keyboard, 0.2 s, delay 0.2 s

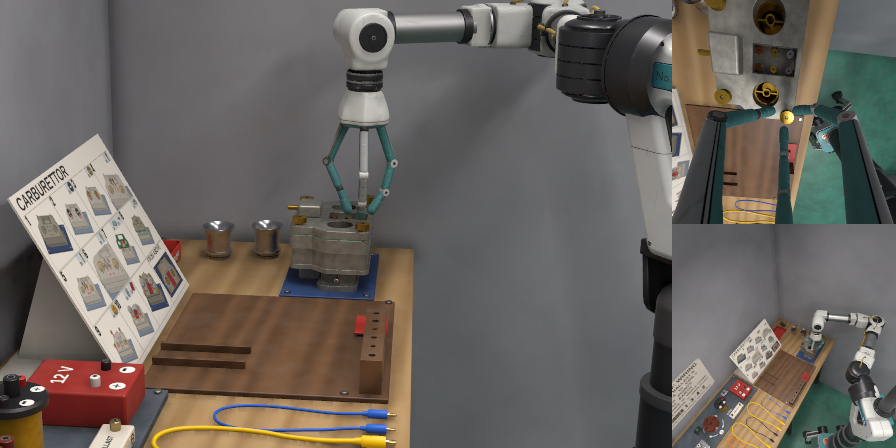R 51 502 1806, -1 100 0, 88 1 -47, 31, tips 0 -22 199, 19 10 199, -19 11 199. Base. Camera 644, 1 28 96, 100 -2 0

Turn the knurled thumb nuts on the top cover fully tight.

-
